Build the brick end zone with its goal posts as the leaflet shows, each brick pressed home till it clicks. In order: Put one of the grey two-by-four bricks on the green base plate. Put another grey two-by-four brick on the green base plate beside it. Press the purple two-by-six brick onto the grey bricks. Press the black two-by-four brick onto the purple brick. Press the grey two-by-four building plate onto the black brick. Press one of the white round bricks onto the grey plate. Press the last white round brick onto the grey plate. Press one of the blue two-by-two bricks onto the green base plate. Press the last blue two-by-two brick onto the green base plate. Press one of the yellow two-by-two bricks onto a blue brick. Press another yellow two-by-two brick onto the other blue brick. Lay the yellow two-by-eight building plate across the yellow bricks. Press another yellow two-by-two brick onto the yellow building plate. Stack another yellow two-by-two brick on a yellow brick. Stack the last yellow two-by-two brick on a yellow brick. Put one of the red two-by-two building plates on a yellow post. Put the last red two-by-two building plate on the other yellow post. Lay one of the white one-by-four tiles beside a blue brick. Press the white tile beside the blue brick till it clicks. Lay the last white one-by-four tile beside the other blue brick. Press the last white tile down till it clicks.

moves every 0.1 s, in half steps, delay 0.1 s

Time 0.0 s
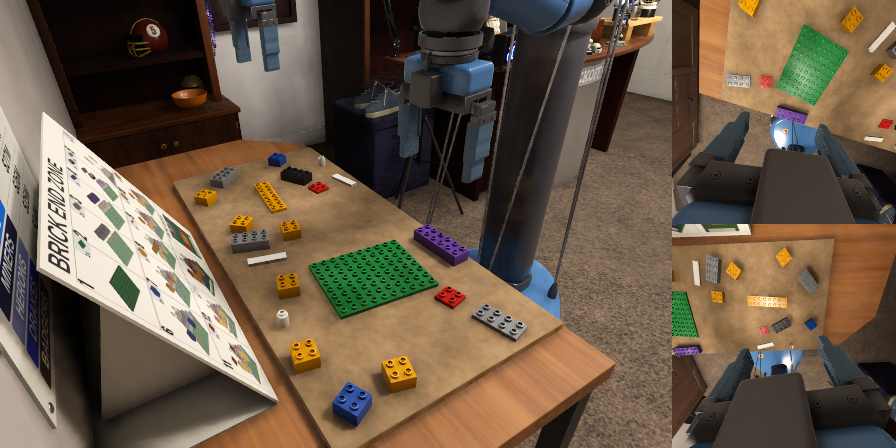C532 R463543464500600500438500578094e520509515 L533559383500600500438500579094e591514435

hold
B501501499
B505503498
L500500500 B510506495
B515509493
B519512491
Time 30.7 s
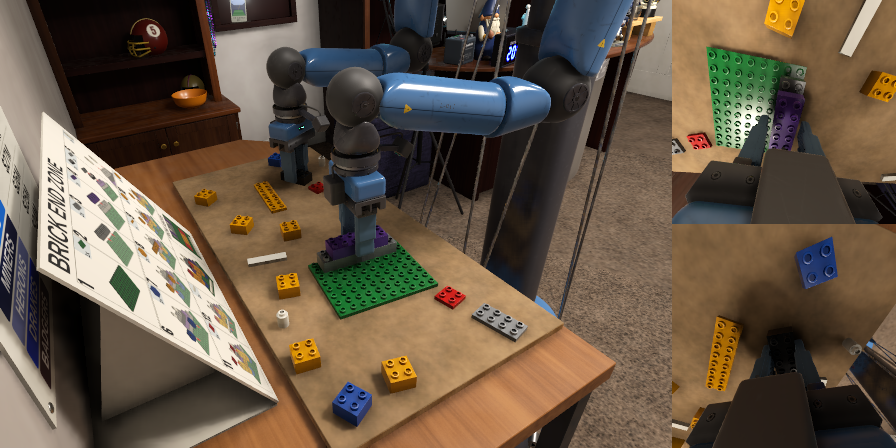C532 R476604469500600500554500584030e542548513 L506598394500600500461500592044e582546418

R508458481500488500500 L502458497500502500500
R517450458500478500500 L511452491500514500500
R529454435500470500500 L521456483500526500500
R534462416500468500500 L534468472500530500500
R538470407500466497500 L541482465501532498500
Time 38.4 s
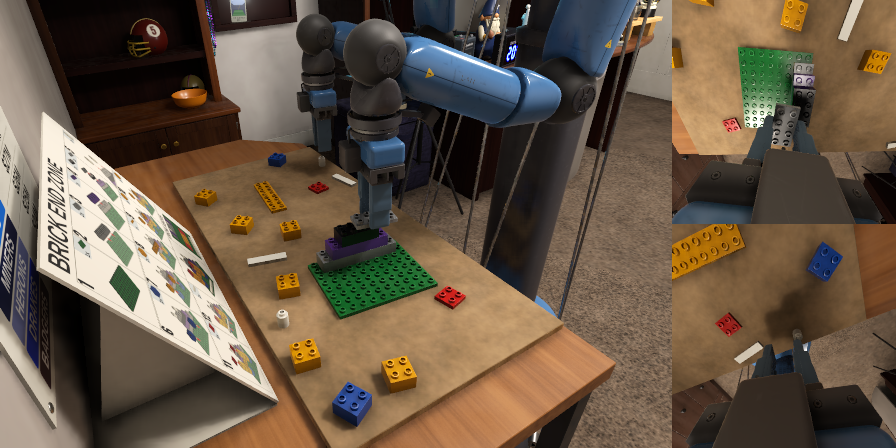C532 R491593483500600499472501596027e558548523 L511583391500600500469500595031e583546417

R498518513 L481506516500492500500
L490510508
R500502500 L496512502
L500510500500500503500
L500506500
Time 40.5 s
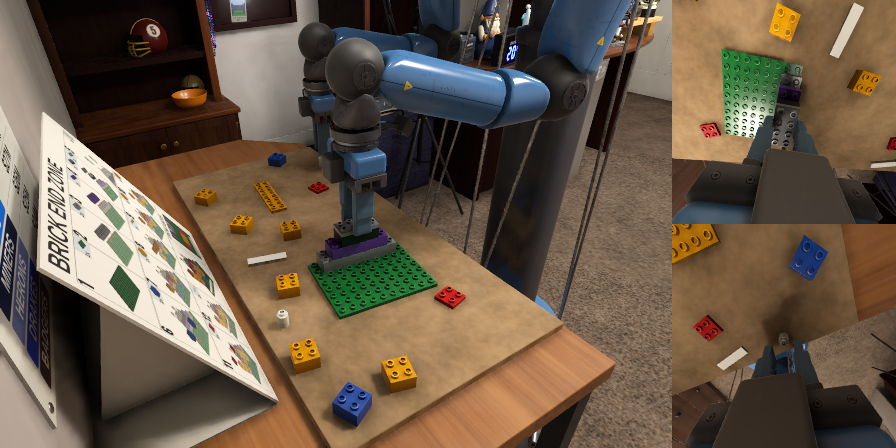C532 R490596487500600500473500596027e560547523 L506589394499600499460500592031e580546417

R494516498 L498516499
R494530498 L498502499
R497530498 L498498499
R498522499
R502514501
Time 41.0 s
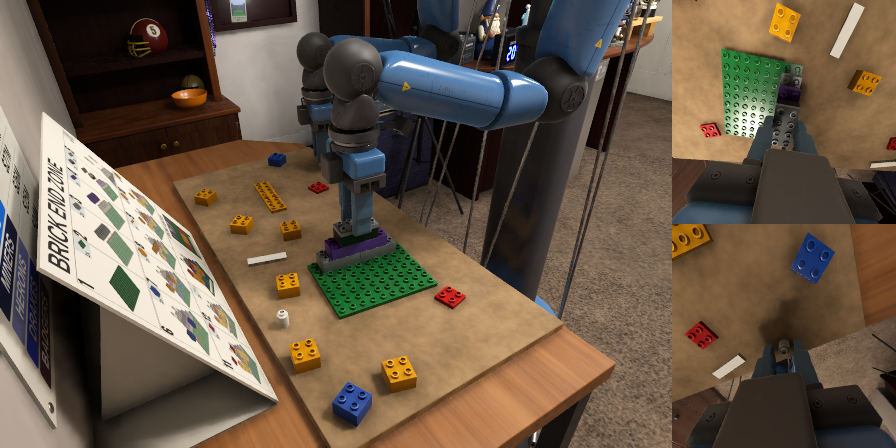C532 R489602487500600500473500596027e560548523 L505589394500600500460500592031e580546417

R502510501
hold
hold
R498500499500500500473 L500500500500500500513
L500500500
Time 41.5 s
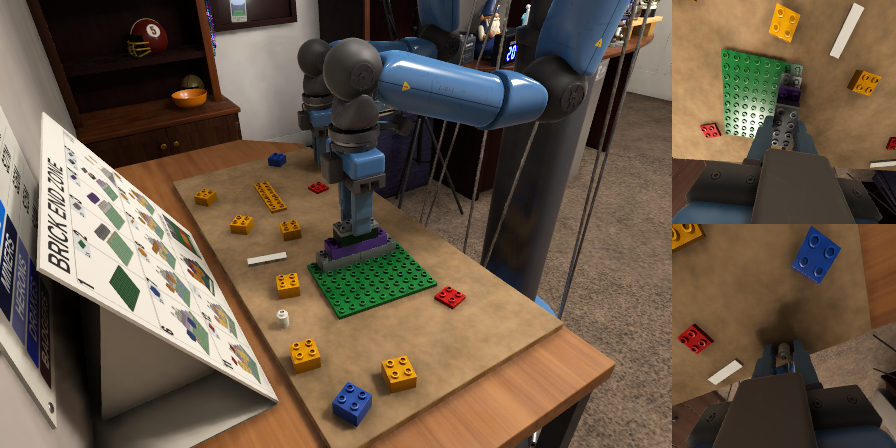C532 R490604487500600500473500596027e561547524 L506589394500600500460500592031e580546417

hold
hold
hold
hold
hold
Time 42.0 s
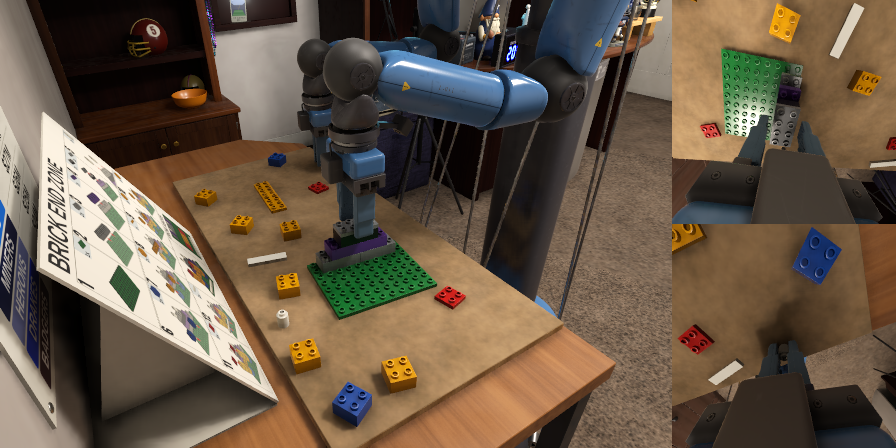C532 R489604487500600500473500596014e560547523 L506589394500600500460500592044e581546417

hold
R503478492 L501478498
R505458482 L501458491
R511450456500498500500 L503456461500502500500
R516452431500496500500 L508468430
R521458414500496500500 L508482411500504500500
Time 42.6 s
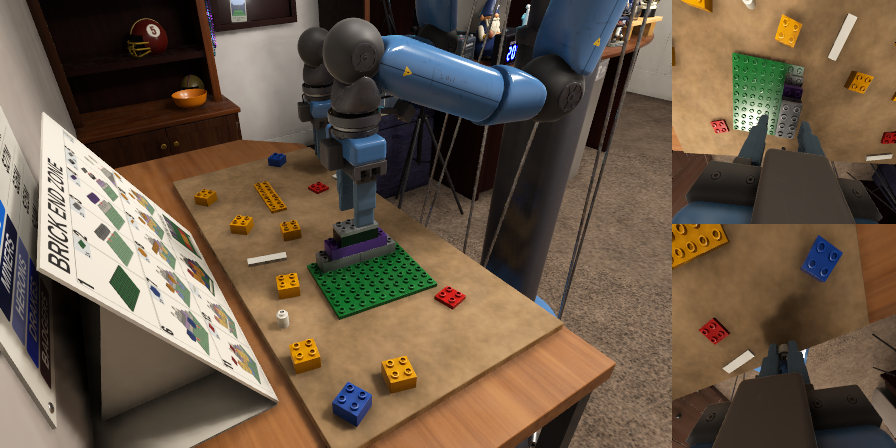C532 R491597482500600500472500596014e558548524 L506582390500600500461500592044e579545416

R522466406498496499500 L509496399
R523472401498494499500 L509502396500504500500
R524476400 L509506399498504499500
R525480398498496499500 L509508406498504499500
R525482398498496499500 L509508414500504500500
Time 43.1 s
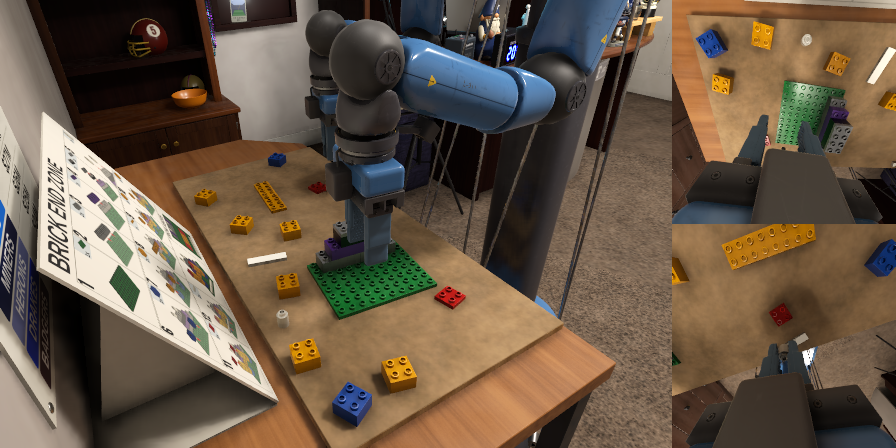C532 R497587456499600500468500595014e547549516 L508581363500600500464500593044e573542405

R525484398500496500500 L508510430
R525484398500496500500 L505512447497502500500
R524486400498496499500 L503510468
R524486400498496499500 L501508484
R525488401498496499500 L501504496500500500500
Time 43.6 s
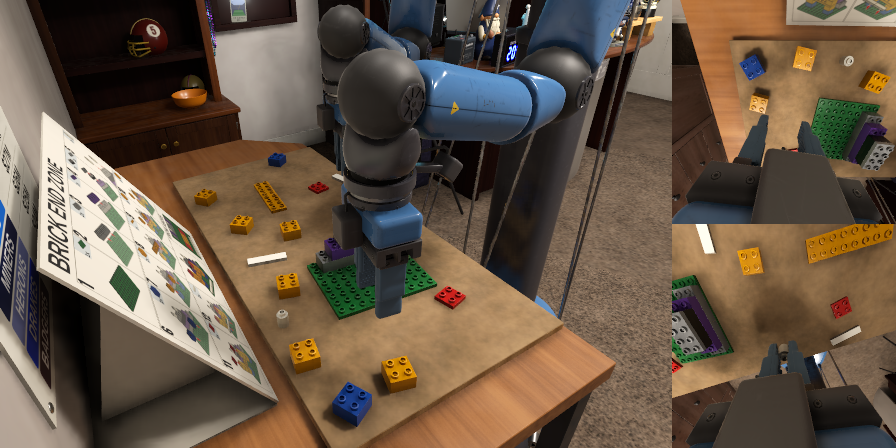C532 R503583431499600501465499594014e538546497 L510583347500600500467500594044e570539397

R524488402498496499500
R521492410498496499500
R518496425500496500500
R513500446
R510504465
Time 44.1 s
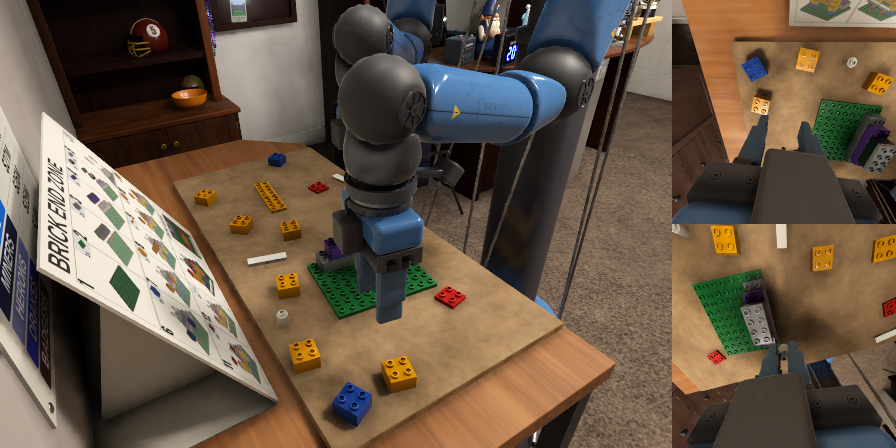C532 R510581405500600501461500592014e534538477 L510584346500600500467500594044e570538397

R504508483497500500500
R500512497
R499510502
R500506503
L501500498
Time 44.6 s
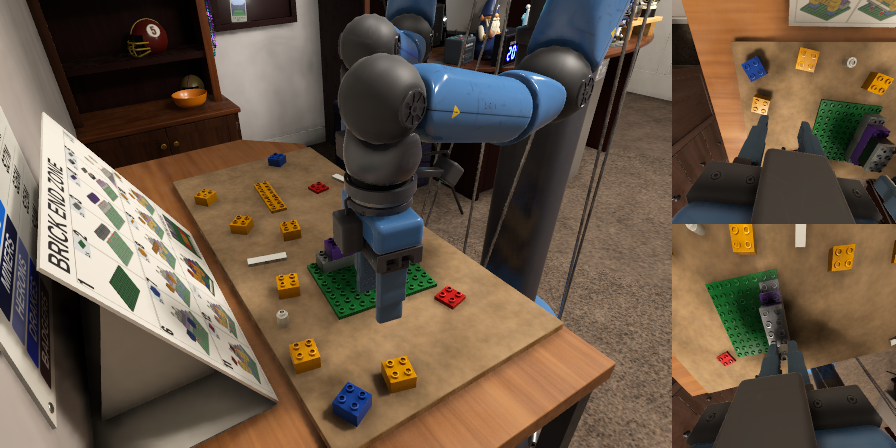C532 R511583398500600500461500592014e534537474 L510584346500600500467500594044e570538397

R500500500
R500500500
hold
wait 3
L500498503
hold
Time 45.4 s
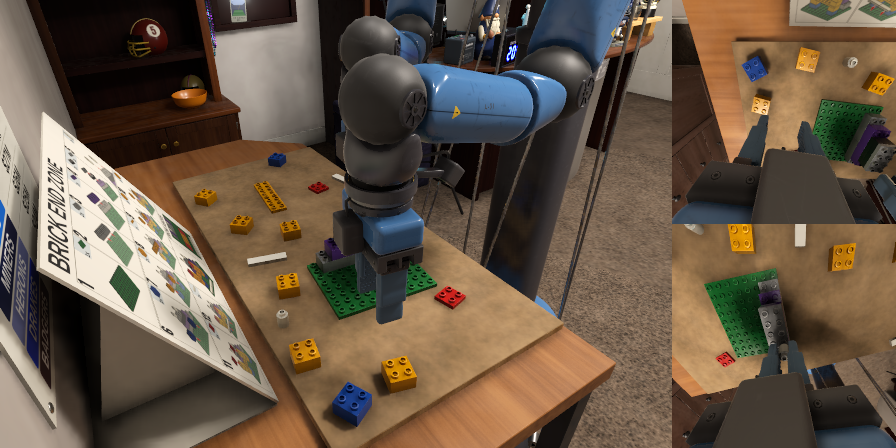C532 R511583399500600500461500592014e534537474 L510584345500600500467500594044e570538397

hold
hold
R497506498
R495514497
R495510497
R497504498
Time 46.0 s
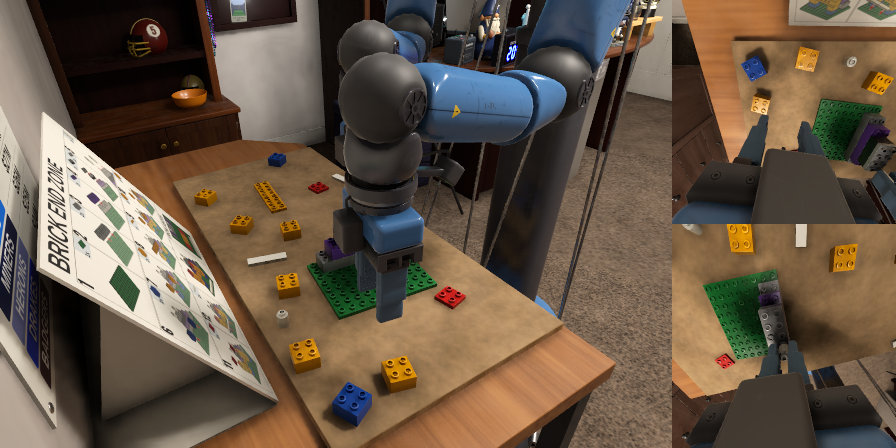C532 R511585398500600500461500592014e534537474 L510584346500600500467500594044e570539397

hold
R497504500
R497510500
R497518500
hold
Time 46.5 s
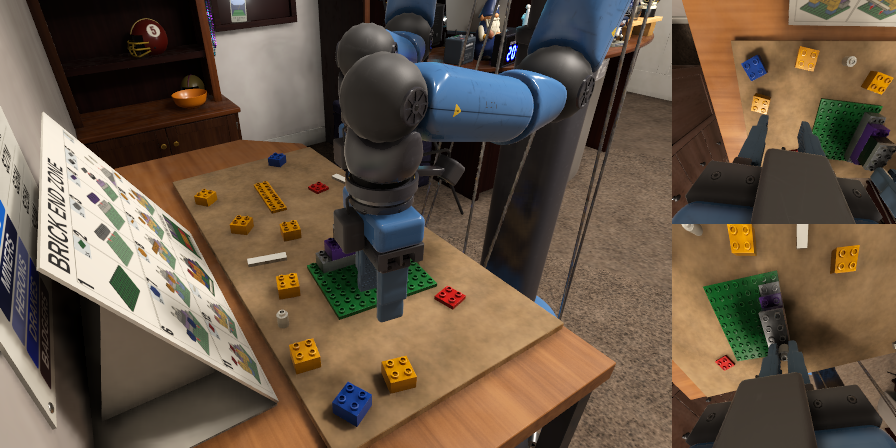C532 R510585398500600500461500592014e534536474 L510584346500600500467500594044e570538397

hold
hold
R500510500
R502504501
R500502503
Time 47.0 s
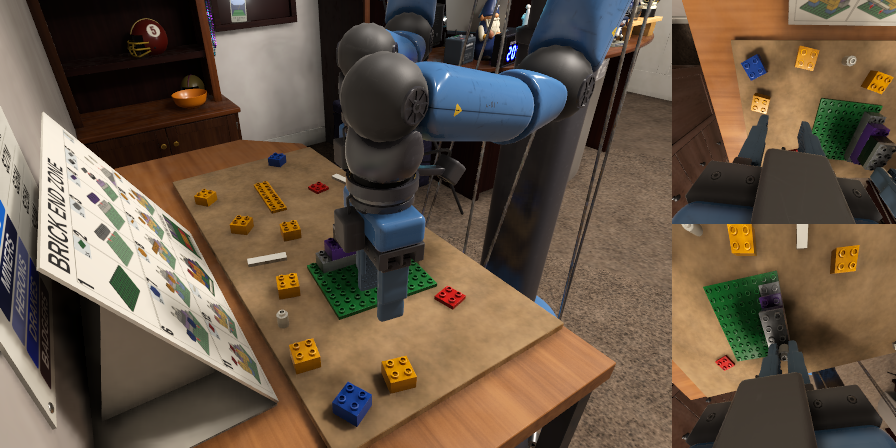C532 R510585398500600500461500592014e534536473 L511584346500600500467500594044e570539397

hold
hold
R500502503
R500508503
R502514501
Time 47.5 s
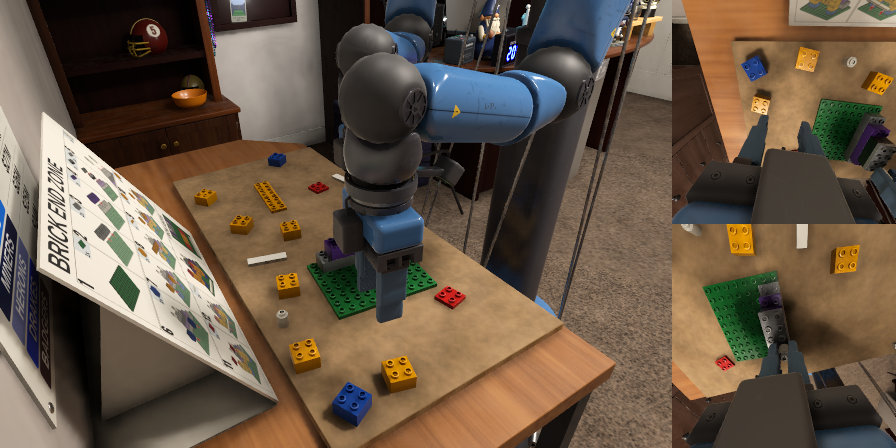C532 R510586398500600500461500592014e534537474 L510584346500600500467500594044e570539397

R502512501
R502510501
hold
hold
R500518503
R500520503
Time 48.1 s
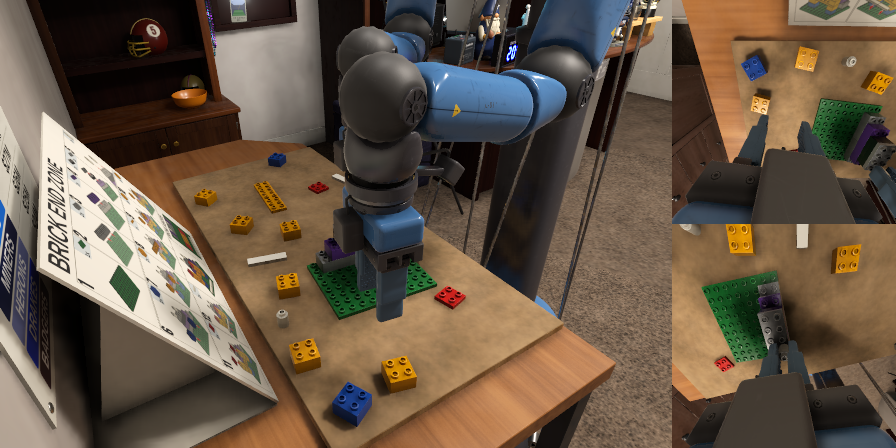C532 R510586398500600499461500592014e534537474 L510584346500600500467500594044e570538397

R500512503
R500502503501500498513
R500498503
R502498501
hold
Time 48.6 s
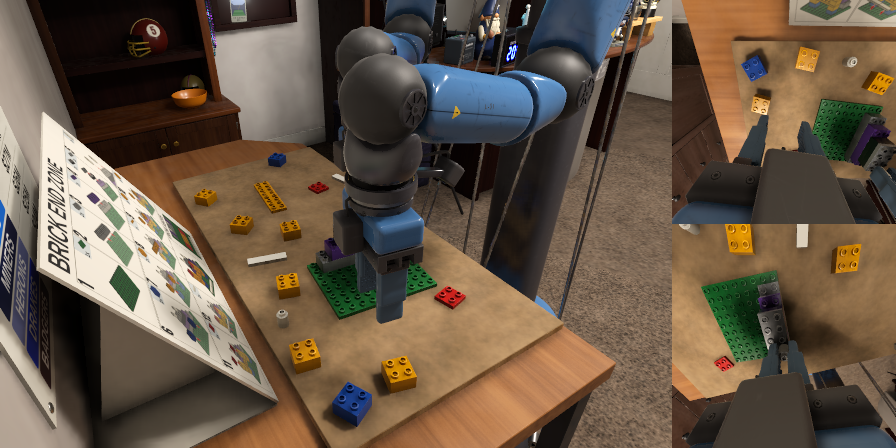C532 R510586398500600500461500592016e534537474 L510584346500600500467500594044e570539397

R502494501 L498498503
R500476500 L483496507
R498458503500498500516 L463496515500502500484
R486452527500494500500 L443504526500504500500
R472458554500488500500 L428512533500504500500
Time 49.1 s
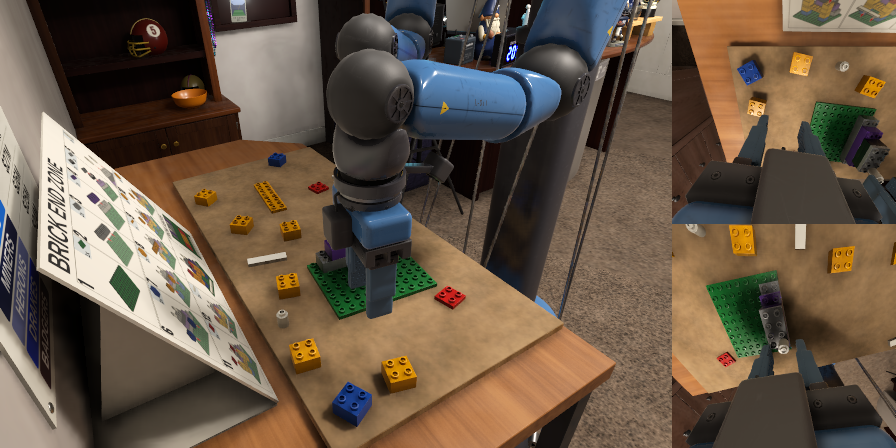C532 R510581399500600500460500592041e534537474 L506584347500600500467500594044e568537397

R461478577500484500500 L419518539500504500500
R453496592500480500500 L417522539500506500500
R451508598499478502500 L424530535
R451512595498478503500 L439534528499504502500
R452514593500478503500 L461534517
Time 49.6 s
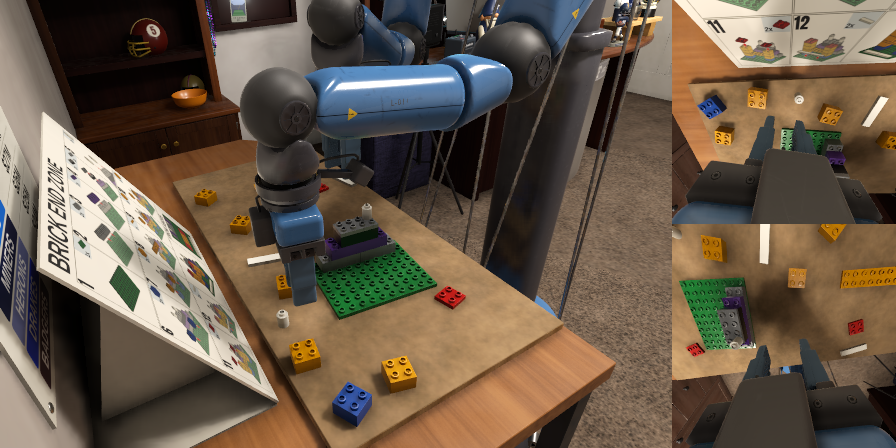C532 R501576417500600499448501585043e533543488 L487588356501600500471500596028e554530396

R455514593502478501500 L480530508
R454516594502478501500 L492520501
R453518596503478500500 L499510502
R454518594503478500500
R454520594503478500500 L500502500500502500500
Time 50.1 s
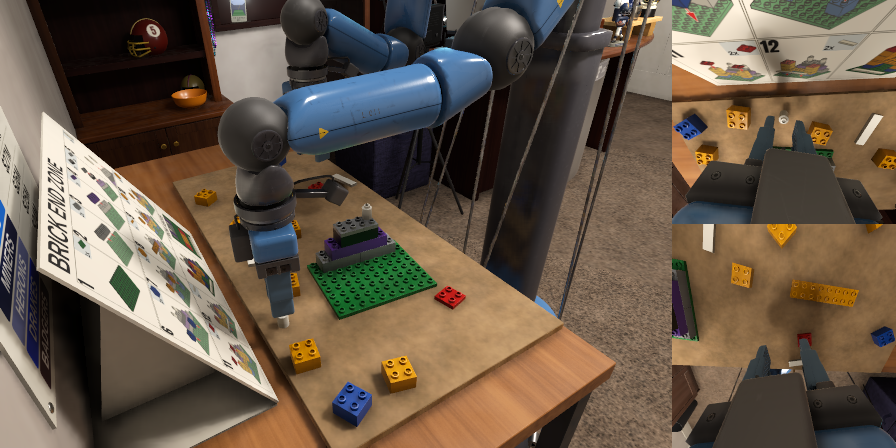C532 R488580443499600498431501573043e536547504 L479596359500600500472500596028e549527396

R452520593503478500500 L500500500
R452522593502478501500
R452524593502478501500
R453526592502478501500
R455528586502480501500
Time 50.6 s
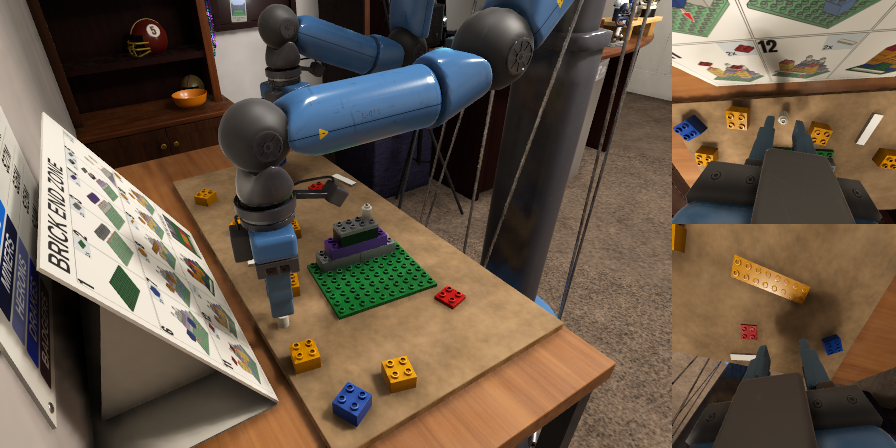C532 R473586471501600499416501555043e539548512 L479596359500600500473500596028e549527396

R461530577502482501500
R469530562502484501500
R476528544502488501500 L500500500
R486522527502494501500
R493516510
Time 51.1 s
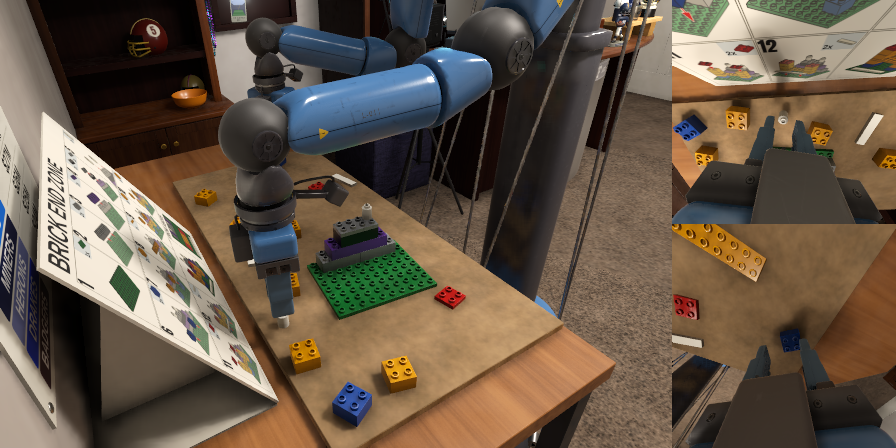C532 R464594489501600499409501541043e539548514 L479596360500600500473500596028e549527396

R498508503
hold
hold
hold
L500514500
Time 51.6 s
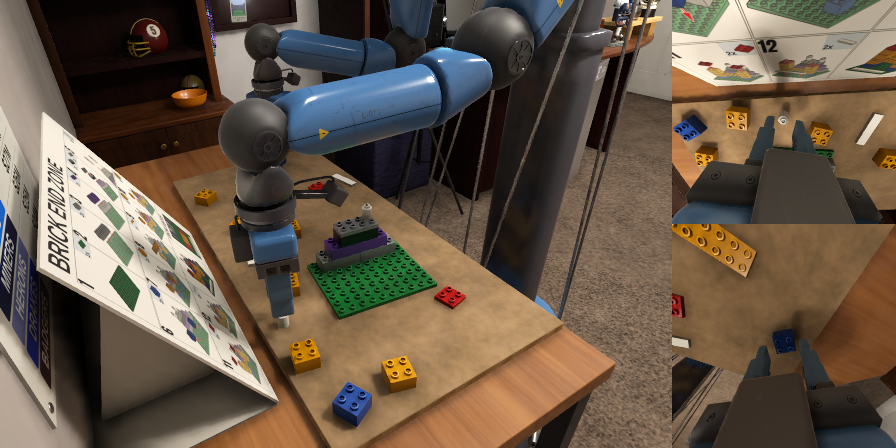C532 R463596491500600500408500540043e539548514 L479596360500600500473500596028e549526396

L501530498
L501530498
L501522498
L500516500
L500510500
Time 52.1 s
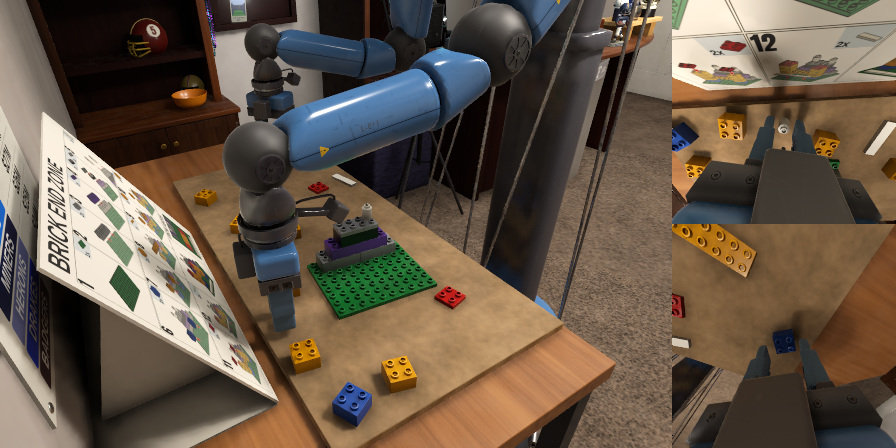C532 R463596491500600500408500540043e539548514 L479602359500600500473500596028e548525396

L500504500
hold
L500500500500500500472
hold
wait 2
L502498501
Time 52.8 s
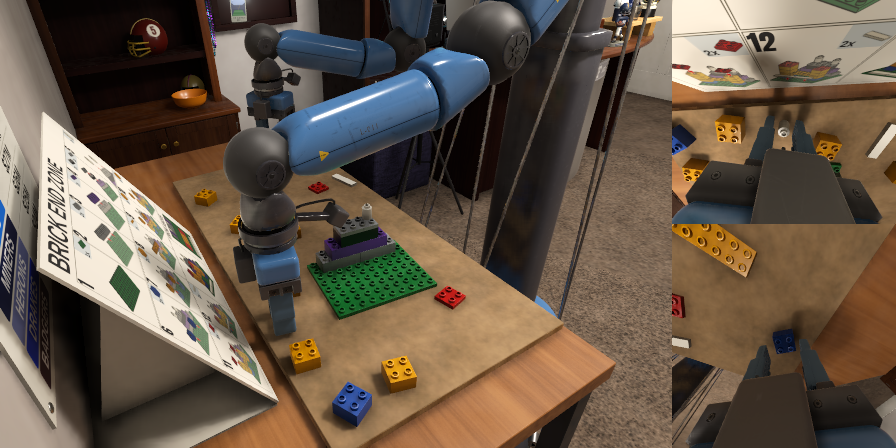C532 R463596491500600500408500540043e539548514 L479604359500600500473500596028e547525395

hold
hold
L500500500
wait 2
L504480508500498500500
L510460517500496500500
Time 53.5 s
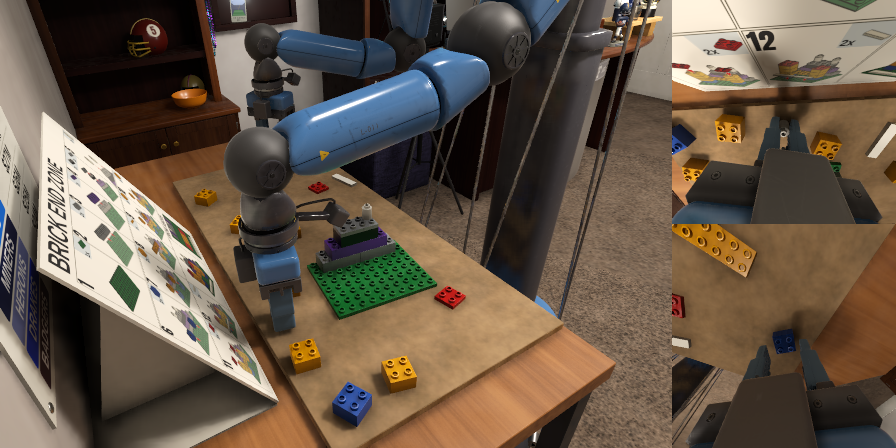C532 R463596491500600500408500540043e539548514 L479603359500600500473500596014e548525395

L521452536500494500500
L531448553500494500500
L539450566500492500500
L542454573501492498500
L544458577501492498500
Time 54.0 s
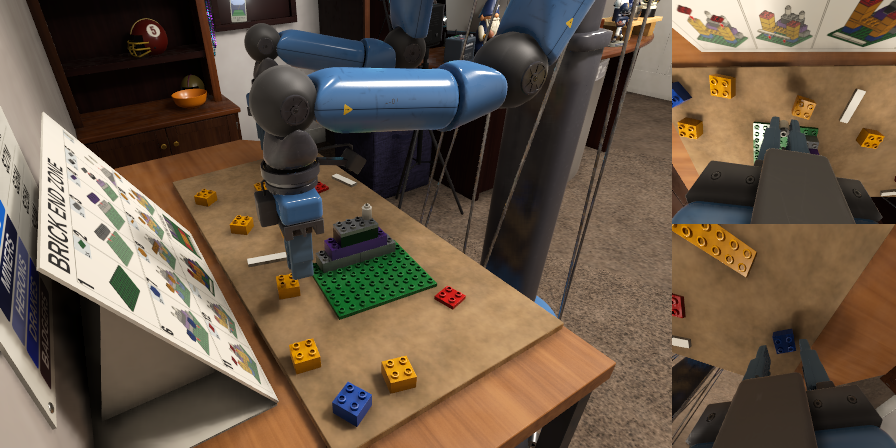C532 R463596491500600500408500540043e539548514 L487590372499600499467501594014e558535404

L542460576501492498500
L540468569501492498500
L535476558501494498500
L528488544501496498500
L517498529
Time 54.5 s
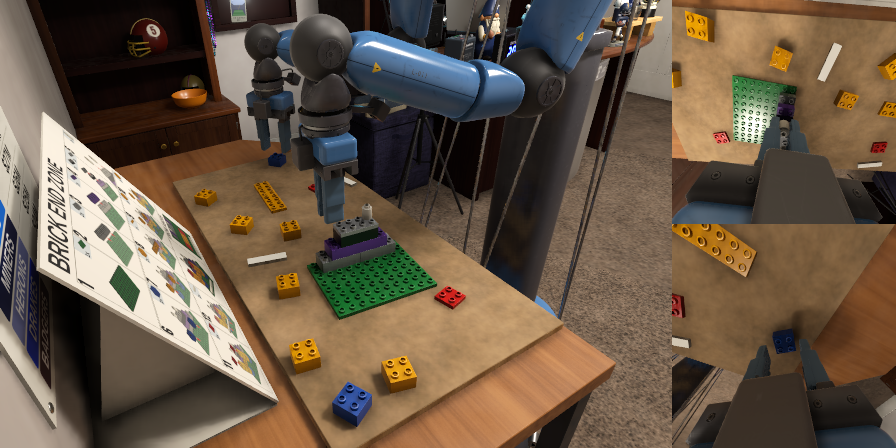C532 R463596491500600500408500540043e539548514 L497581390500600499461501592014e570542413

L507508515
L502512504
L500510500
L500506500
hold
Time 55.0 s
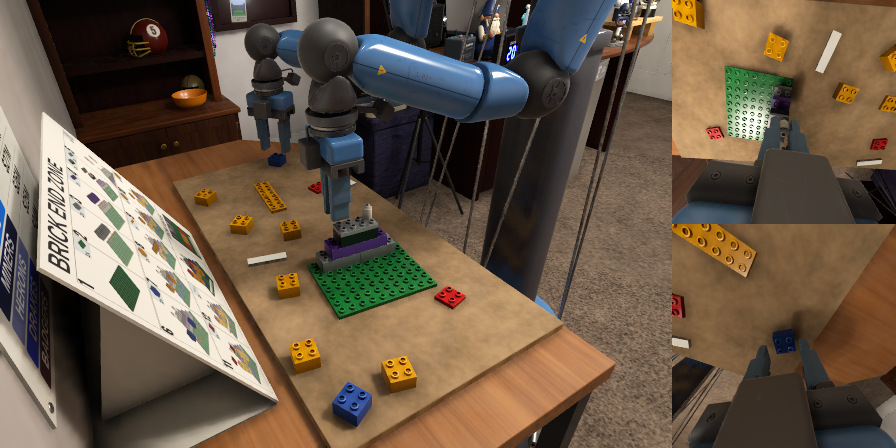C532 R463596491500600500408500540043e539548514 L499583393501600500461500592014e573543415

hold
L500500500
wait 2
L502506501
L503512502
L503510502
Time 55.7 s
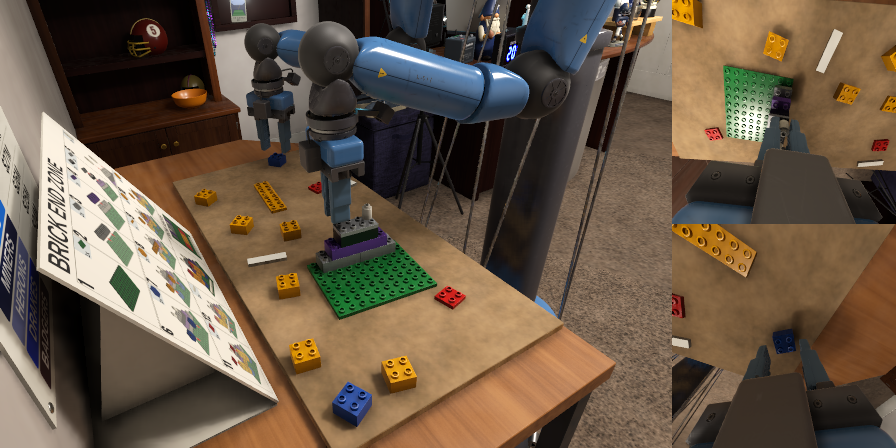C532 R463596491500600500408500540043e539548514 L499584393501600500461500592014e573543415

L503504500
L504502501
L503502502
L502508501
L502516501
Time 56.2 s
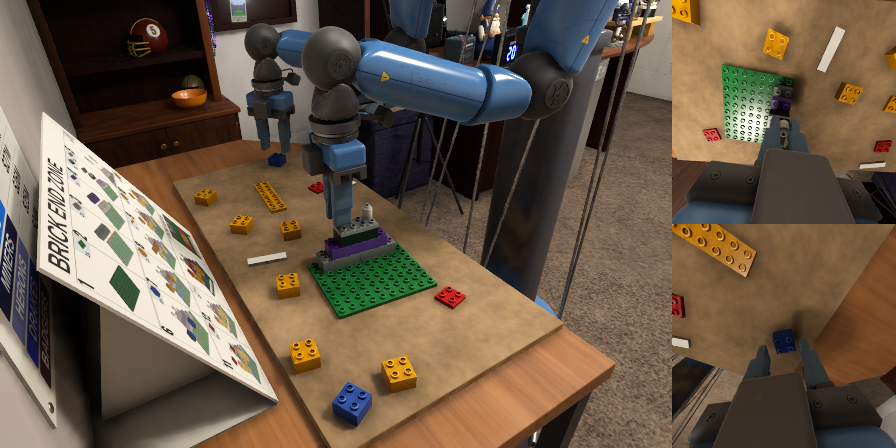C532 R463596491500600500408500540043e539548514 L499586394500600500461501592014e574544416

hold
hold
hold
R498516499500498500500 L503516500
R500530500 L503520500
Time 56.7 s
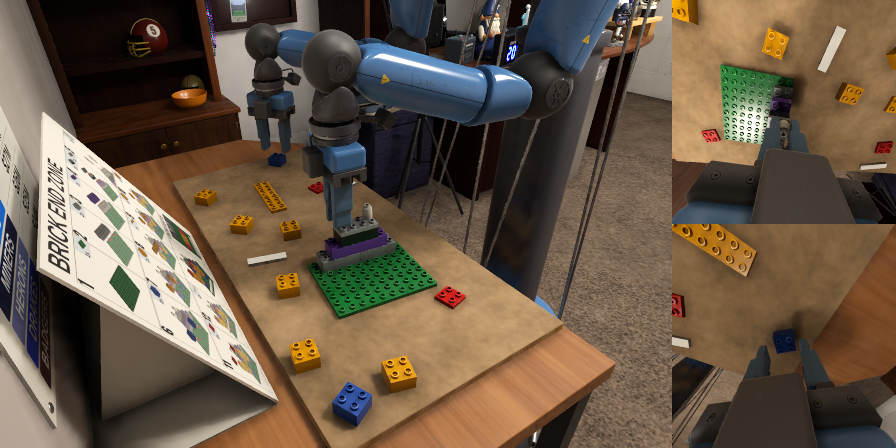C532 R463597491500600500408500540043e539548514 L499586394500600500461500592014e574544416

R500530500 L502512501
R498524499 L502502501
R497516498 L502500501
R500510500 L502498501
hold
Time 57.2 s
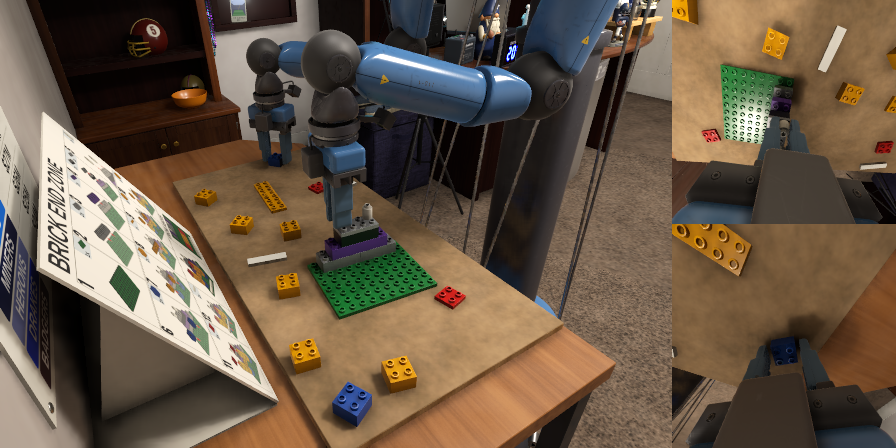C532 R463604491500600500408500539043e539548514 L499586393501600500461500592014e574544416

R502500501
R500500500500500500460 L500498500502500501513
R500500500500500500460
R498498499500500500460
hold
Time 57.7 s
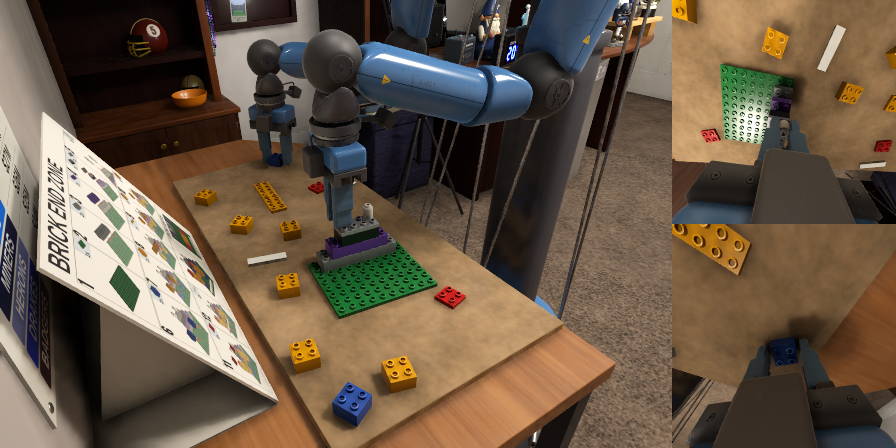C532 R463604491500600500408500539040e539548514 L499586394500600501461500592014e574544416

R500500500500500500468
R502500501
hold
hold
hold
